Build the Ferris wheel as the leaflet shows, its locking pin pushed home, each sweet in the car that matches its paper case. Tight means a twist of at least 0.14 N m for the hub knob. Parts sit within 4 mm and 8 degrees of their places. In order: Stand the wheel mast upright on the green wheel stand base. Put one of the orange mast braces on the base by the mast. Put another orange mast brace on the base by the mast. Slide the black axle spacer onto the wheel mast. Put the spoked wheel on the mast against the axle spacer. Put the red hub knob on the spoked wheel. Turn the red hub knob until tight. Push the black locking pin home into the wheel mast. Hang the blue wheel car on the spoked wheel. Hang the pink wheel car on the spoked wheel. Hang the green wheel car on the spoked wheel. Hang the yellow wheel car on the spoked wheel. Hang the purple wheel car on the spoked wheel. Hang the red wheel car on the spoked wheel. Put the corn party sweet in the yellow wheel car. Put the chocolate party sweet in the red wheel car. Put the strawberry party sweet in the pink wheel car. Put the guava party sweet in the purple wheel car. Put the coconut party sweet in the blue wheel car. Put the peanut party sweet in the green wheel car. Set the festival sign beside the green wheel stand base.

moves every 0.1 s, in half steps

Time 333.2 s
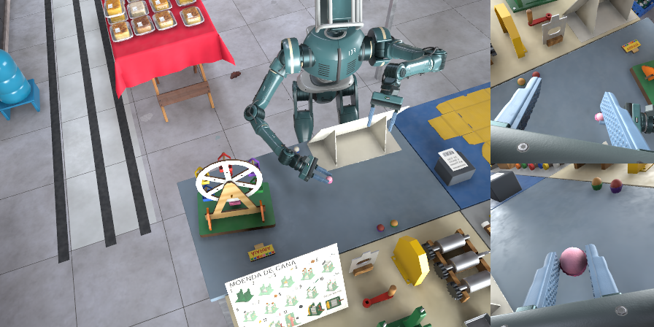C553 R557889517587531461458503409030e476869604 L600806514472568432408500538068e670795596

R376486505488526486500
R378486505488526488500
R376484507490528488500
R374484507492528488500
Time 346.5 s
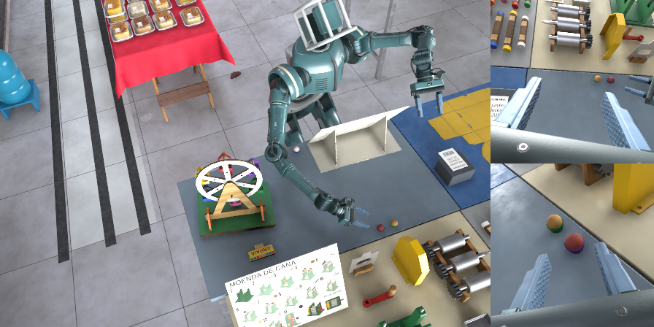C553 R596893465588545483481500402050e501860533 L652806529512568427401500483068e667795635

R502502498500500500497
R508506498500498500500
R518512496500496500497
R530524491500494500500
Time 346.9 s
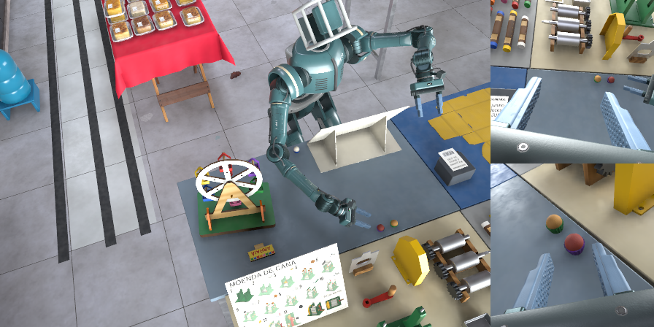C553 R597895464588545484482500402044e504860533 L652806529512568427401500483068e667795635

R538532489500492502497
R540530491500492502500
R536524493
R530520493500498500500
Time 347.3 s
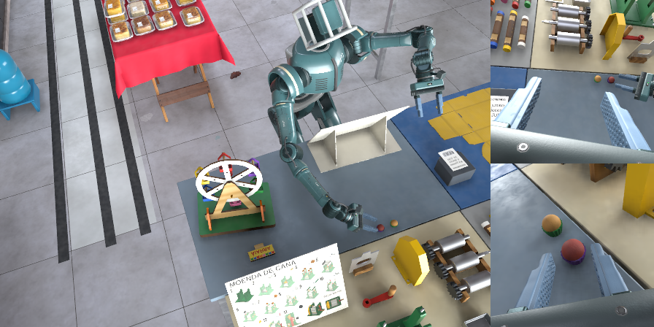C553 R604900463588546488487500401041e519859533 L652806529512568427401500483068e667795635

R524518493500498500500
R522514496
R518510498
R512506500
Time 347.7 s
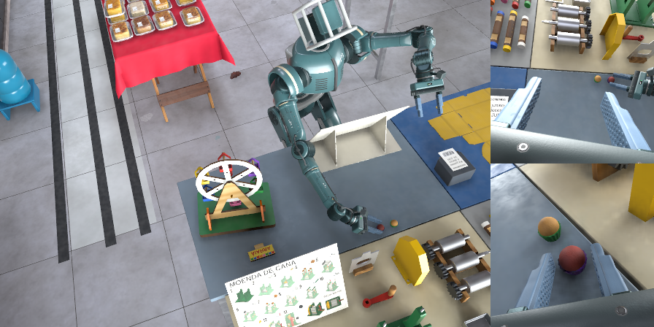C553 R610903462588545489488500401041e531855533 L652806529512568427401500483068e667795635

hold
hold
R498500498500500500497
R498500500500500500496
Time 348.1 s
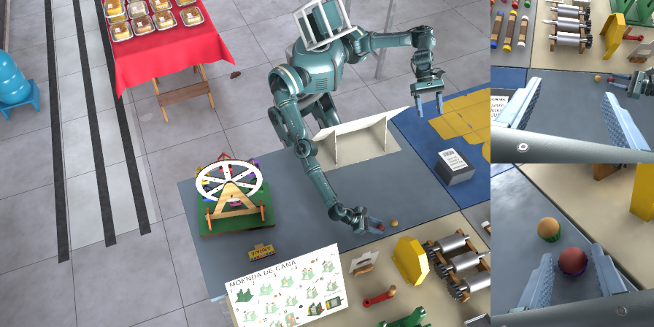C553 R610904462588546489488500401038e533854533 L652806529512568427401500483068e667795635

hold
R500500500500500502497
hold
R502500500500500500497
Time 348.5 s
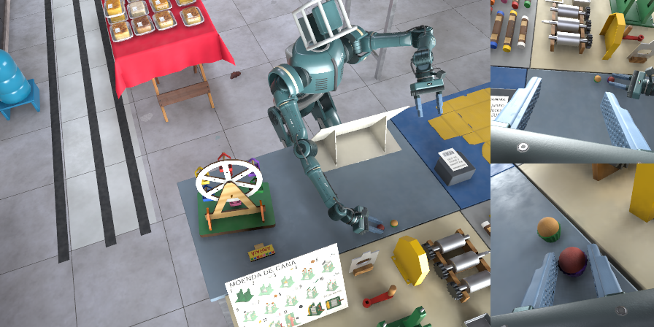C553 R611903462588546489488500401034e533854533 L652806529512568427401500483068e667795635

hold
R500500500500500500497
hold
hold
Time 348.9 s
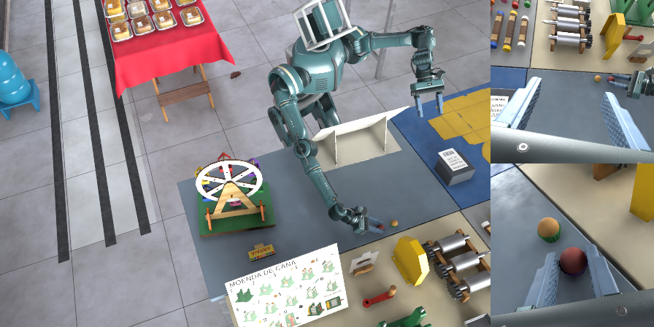C553 R611903462588546489488500401031e533854533 L652806529512568427401500483068e667795635

hold
hold
R500486498
R498470500
R494448504500502498500
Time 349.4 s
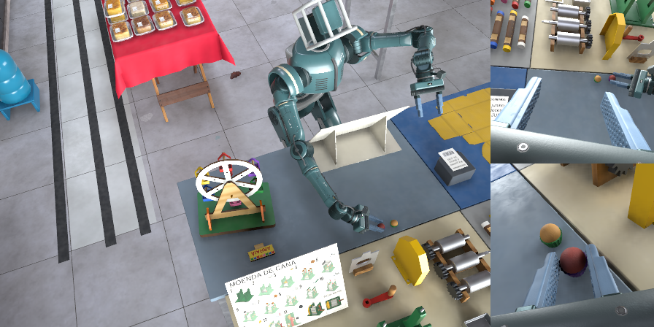C553 R610900462588546489488500401031e529855532 L652806529512568427401500483068e667795635

R492434510
R484422520500504496500
R479414530498506494500
R471406541498508492500
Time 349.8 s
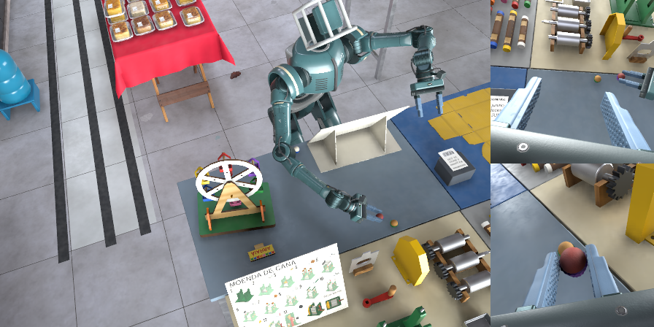C553 R606883466589544485484499401031e509857531 L652806528512568427401500483068e667795635

R469394549498508490500
R467390553496508490500
R465386555496508488500
R463386555498508488500
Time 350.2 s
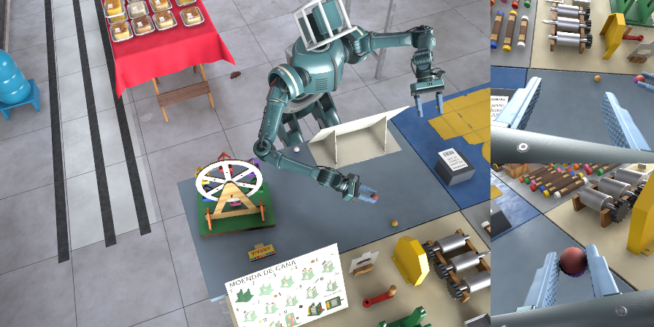C553 R598861476590537478477498403031e488850531 L652806529512568427401500483068e667795635

R463386553498508490500
R463386553496508490500
R465388553496508490500
R463390551498508490500
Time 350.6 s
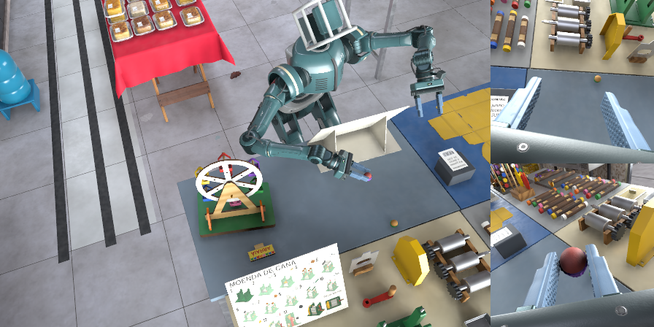C553 R590838487591530471470497405031e474839534 L652806529512568427401500483068e667795635

R463392549498508492500
R467406543498508492500
R473416537498508492500
R481440526
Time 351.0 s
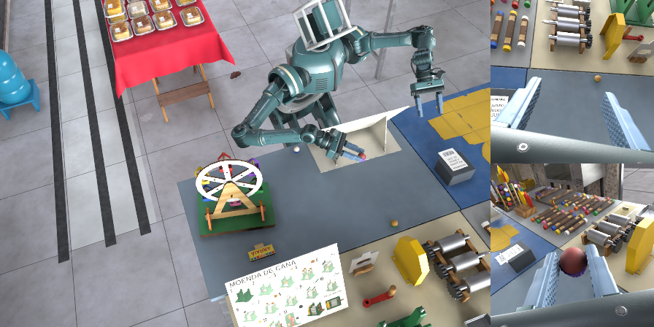C553 R583819495590525465464498407031e466832538 L652806529512568427401500483068e667795635

R486460516498502496500
R494480508
R498492504
hold
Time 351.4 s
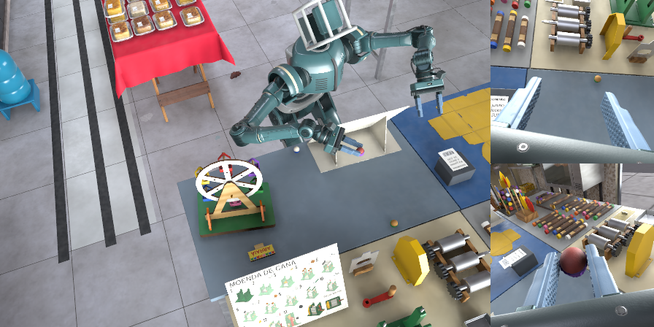C553 R582815497590524464464497407031e465830539 L652806529512568427401500483068e667795635

hold
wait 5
B500500499
B499502493
B499503482
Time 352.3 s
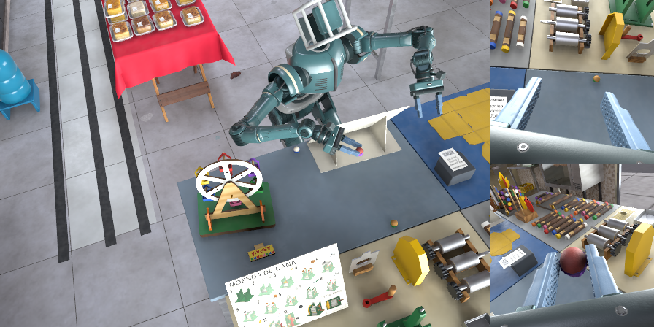C553 R580815497590524463463497407031e464830539 L651806528511568427401500485068e667795634

B498505470
R500500500 B498507460
B497509450
B496511441
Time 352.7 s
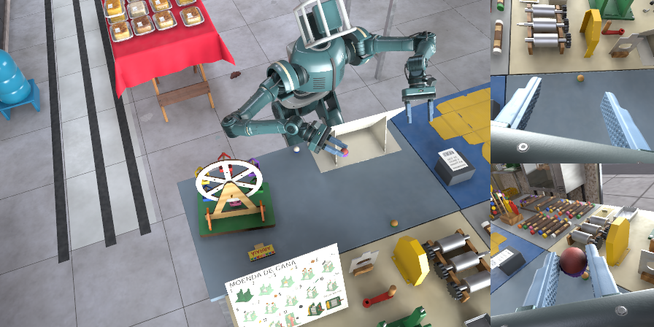C553 R564815497585524452452497413031e455830551 L637806519502568426400500497068e667795624

B496512433
B496513428
B496514423
B495515419
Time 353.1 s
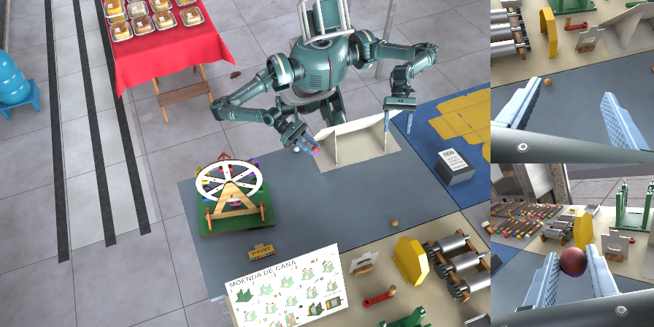C553 R536815502573524436434497425031e441830577 L612806507486568428402500518068e664795605

B495515418
B495515417
B496515419
B496514423
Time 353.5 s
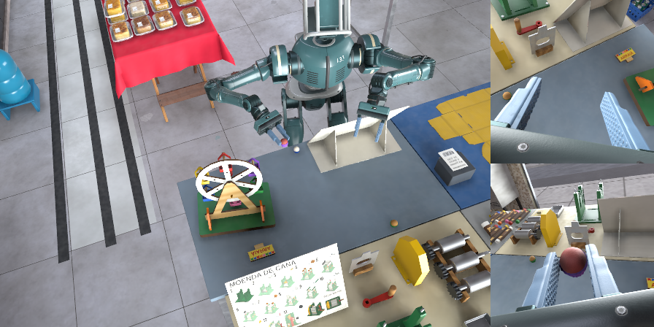C553 R510815513558524422420497440031e433830610 L586806502472568432408500538068e655795584

B496513428
B496512434
B497510442
B497509450
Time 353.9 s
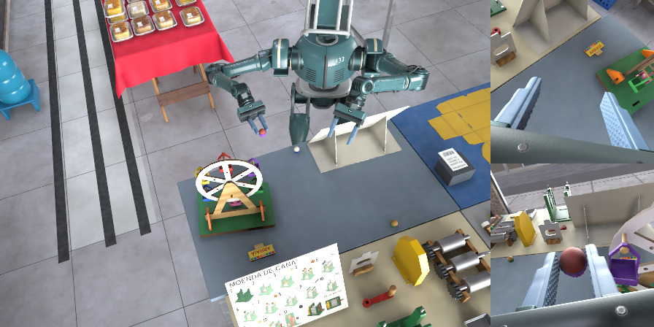C553 R486815529540524411409497459031e431830637 L558806502458568440418500557068e645795569

B498507461
B498505472
B499503483
hold
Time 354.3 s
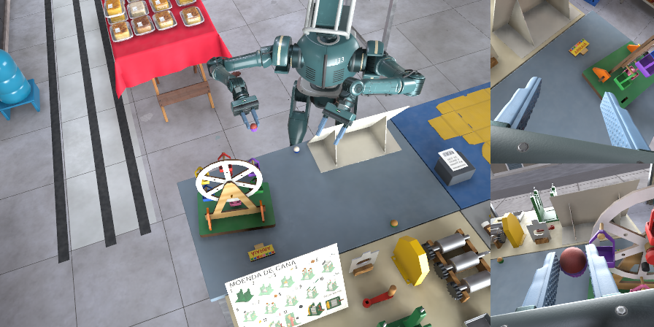C553 R479815535533524409406497465031e433830650 L549806504454568443422500563068e639795562

hold
hold
hold
hold
R498508492498502500500
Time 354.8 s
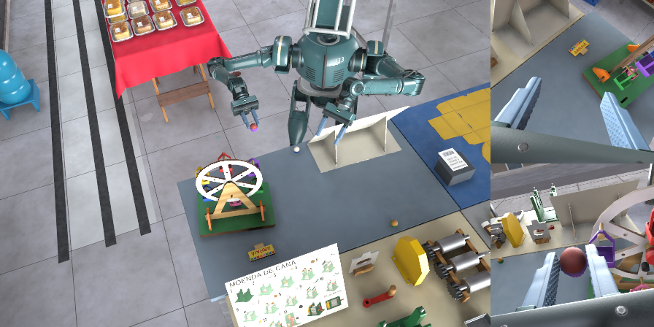C553 R479815535533523409406497465031e433830650 L549806504454568443422500563068e639795562

R498518482494506498500
R495534470490510496500
R493546460486514494500
R493558450484516494500
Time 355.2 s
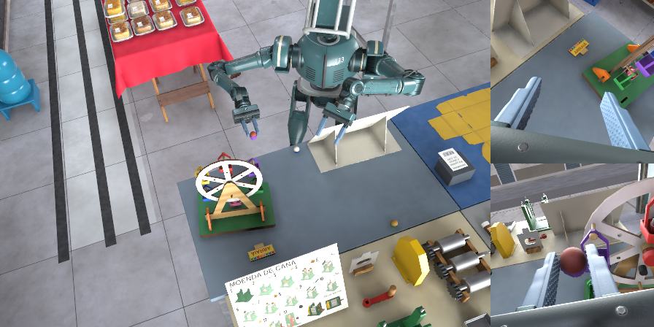C553 R478823528526515405404498473031e433834648 L549806504454568443422500563068e639795562

R493566442482518494500
R491560446482518494500
R491550456484516494500e543602467
R493532470488512496500e542586477
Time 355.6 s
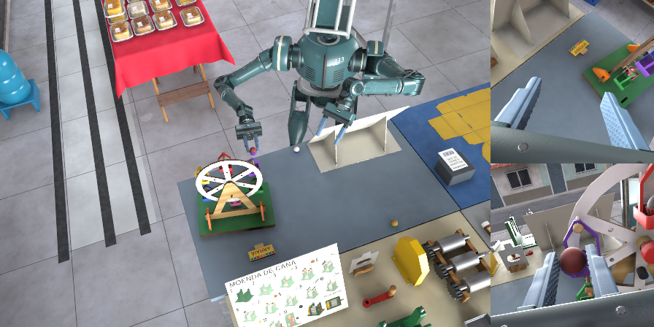C553 R476835518515504401401500485031e440852640 L549806504454568443422500563068e639795562

R494524480492508498500e534562485
R496510490
hold
R500498500500502500500
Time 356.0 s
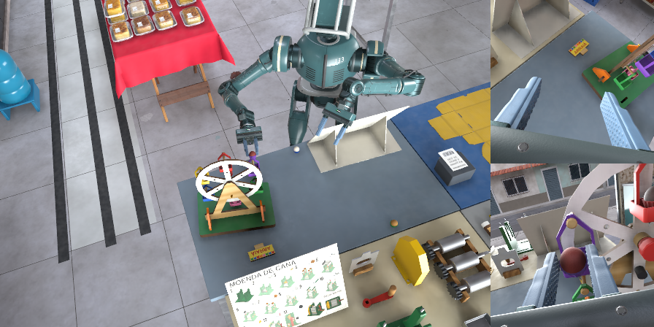C553 R476837516513501401401500487031e444860639 L549806504454568443422500563068e639795562

hold
hold
R498500490500502500500
R498500478
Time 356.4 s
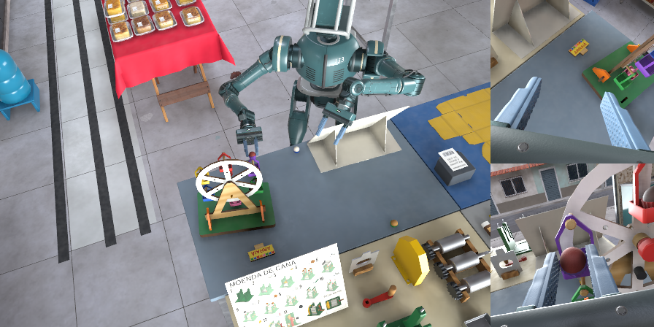C553 R476837515511501401401500489031e445860638 L549806504454568443422500563068e639795562

R499502468500504500500e523522467
R499502464e531528463
R501504464e533526463
R501502466500502500500
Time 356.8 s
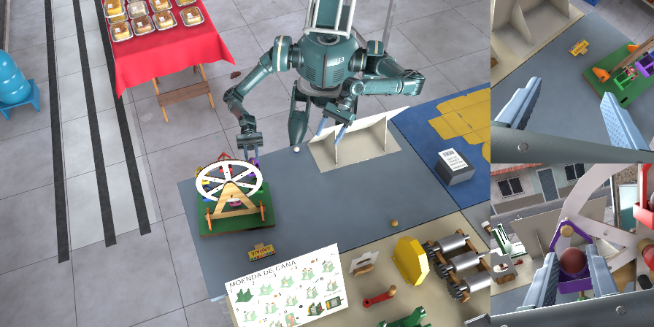C553 R476838507510501401401500490031e450865631 L549806504454568443422500563068e639795562

R501508476
R502514486
R500518494
R500518498
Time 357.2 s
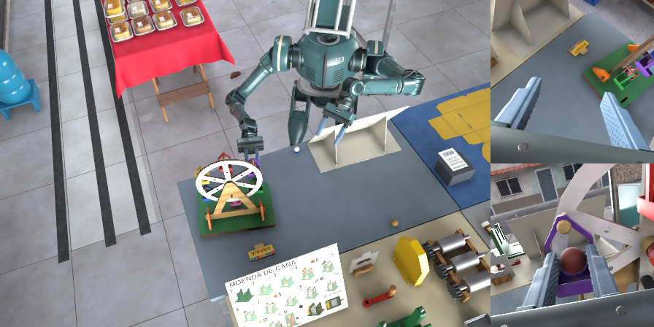C553 R476841504509501400400500491031e453867628 L549806504454568443422500563068e639795562

Re506510502
hold
hold
hold
R502502500
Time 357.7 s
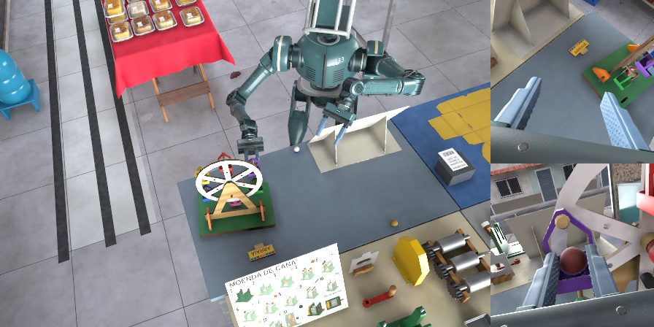C553 R476841504509501400400500491031e453868628 L549806504454568443422500563068e639795562

R502504500
hold
R500504502e506508500
Re506508500
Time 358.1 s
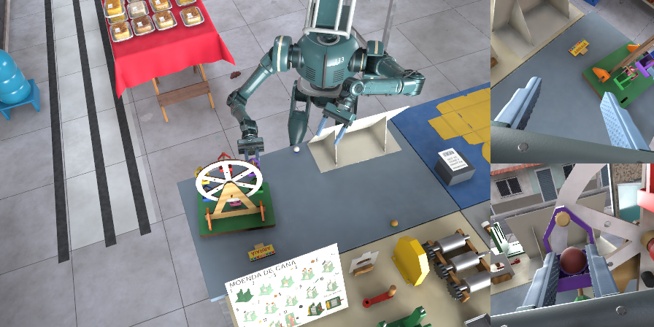C553 R477842505509501400400500491031e454869628 L549806504454568443422500563068e639795562

R500502500500500500509
hold
hold
hold
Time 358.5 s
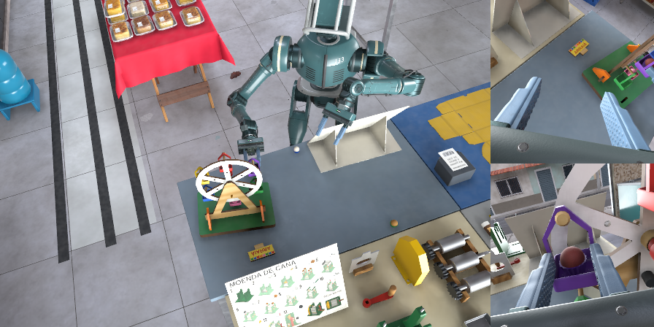C553 R477842505509501400400500491040e454869628 L549806504454568443422500563068e639795562

R500498500
R500488504
R498476506502500500497
R498470506508500500500
